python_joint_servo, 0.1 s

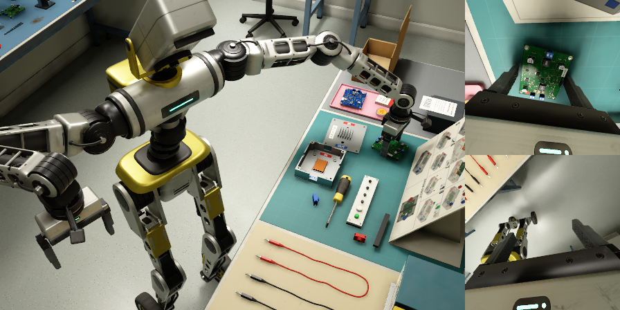R joints 10 111 12 112 118 -102 25, 310 -394 1199, 0 0 -100, 0 -100 0, 110. L joints 80 71 -114 48 111 -63 -18, 386 631 866, 0 0 -100, 16 -99 0, 89. Torso joints 472. Base. Camera 936 -515 2005, -54 45 -71, 65 76 -2
right.servo_j([0.178, 1.939, 0.213, 1.955, 2.067, -1.779, 0.443])
right.gripper.move(0.110)
left.servo_j([1.401, 1.234, -1.995, 0.845, 1.941, -1.107, -0.308])
left.gripper.move(0.089)
torso.move(0.472)
base.move(0.000, 0.000, 0.000)

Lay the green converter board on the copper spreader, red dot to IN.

left.gripper.move(0.075)
